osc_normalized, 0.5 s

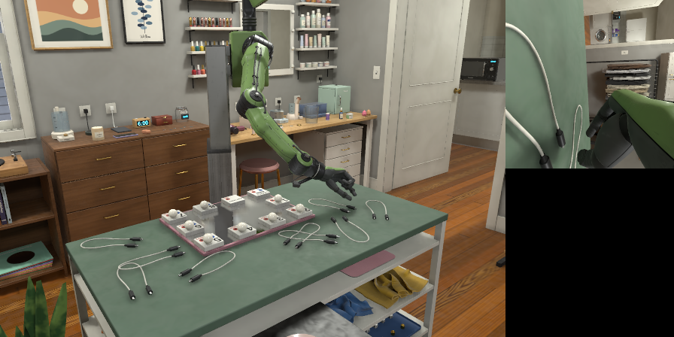R 345 -605 894, 60 -50 -62, 69 72 9, 12, tips 15 28 124, 15 65 126, 6 44 75, -10 40 67. Base. Camera -134 -1916 1415, 9 95 -29, 99 -10 -2

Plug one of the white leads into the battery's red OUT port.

[0.000, 0.020, -0.243, -0.074, -0.055, -0.154, 0.90, -0.001, 0.026, -0.004, 0.003, -0.042, -0.007, 0.000, 0.000, -0.007, 0.000, 0.000, -0.007, 0.000, 0.000, 0.000]
